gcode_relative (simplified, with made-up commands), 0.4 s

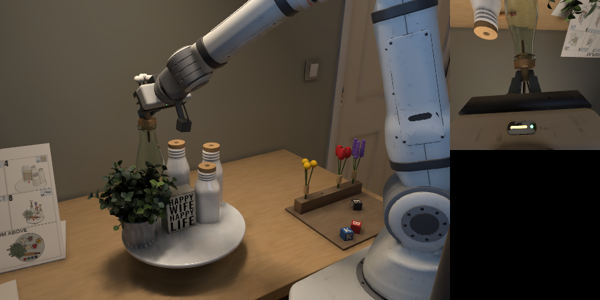R 589 279 364, 83 12 -55, -15 99 -1, 15. Base. Camera -209 559 591, 79 -49 -37, -53 -85 0

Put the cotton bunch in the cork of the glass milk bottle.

G91 G1 X0.1 Y-0.4 Z0.3 A0.0 B0.0 C0.0 S27.6
